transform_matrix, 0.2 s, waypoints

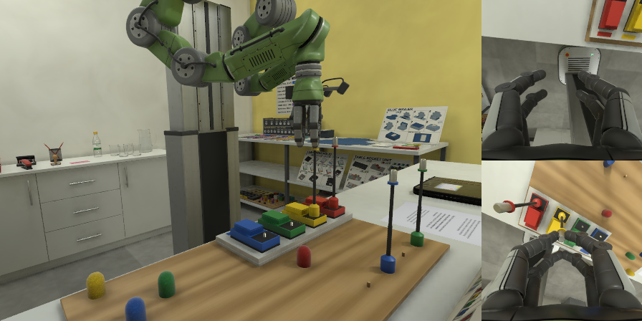R 375 -75 985, 0 0 -100, 39 -92 0, 6, tips 18 -10 146, 18 11 146, -18 6 145, -18 -4 146. L 221 180 993, 0 0 -100, -4 -100 0, 49, tips 18 33 147, 18 -32 147, -18 -32 147, -18 32 147. Base. Camera 727 -676 1057, -68 71 -17, 72 69 -3
right matrix: 0.920 0.391 0.003 0.375 0.391 -0.920 0.002 -0.075 0.003 -0.001 -1.000 0.985; gripper: 0.006; thumb: 0.018 -0.010 0.146; index: 0.018 0.011 0.146; middle: -0.018 0.006 0.145; ring: -0.018 -0.004 0.146
left matrix: 0.999 -0.037 0.002 0.221 -0.037 -0.999 0.003 0.180 0.002 -0.003 -1.000 0.993; gripper: 0.049; thumb: 0.018 0.033 0.147; index: 0.018 -0.032 0.147; middle: -0.018 -0.032 0.147; ring: -0.018 0.032 0.147
base: 0.000 0.000 0.000

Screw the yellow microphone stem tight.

right matrix: 0.993 -0.115 0.003 0.374 -0.115 -0.993 0.000 -0.066 0.003 0.000 -1.000 0.985; gripper: 0.000; thumb: 0.018 0.010 0.135; index: 0.018 -0.020 0.128; middle: -0.018 -0.023 0.127; ring: -0.018 0.025 0.126
left matrix: 0.999 -0.037 0.001 0.221 -0.037 -0.999 0.003 0.180 0.001 -0.003 -1.000 0.993; gripper: 0.050
